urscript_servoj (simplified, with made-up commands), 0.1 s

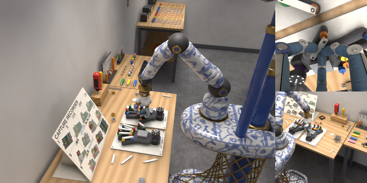R joints -18 40 -28 119 37 30 12, 455 -43 72, 0 0 -100, 64 -77 0, 5, tips 0 -16 133, 5 6 131, -7 6 131. Torso joints 591. Base. Camera 289 1164 1013, 14 -83 -54, -98 -18 3
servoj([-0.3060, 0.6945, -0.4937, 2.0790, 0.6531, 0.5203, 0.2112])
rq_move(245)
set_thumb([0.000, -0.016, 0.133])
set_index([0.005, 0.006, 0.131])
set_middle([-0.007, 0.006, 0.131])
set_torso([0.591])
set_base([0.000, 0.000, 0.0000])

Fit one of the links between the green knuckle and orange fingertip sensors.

servoj([-0.2951, 0.7055, -0.4804, 2.0782, 0.6633, 0.5070, 0.2022])
rq_move(255)
set_thumb([0.000, -0.003, 0.124])
set_index([-0.007, -0.004, 0.119])
set_middle([0.004, -0.003, 0.120])
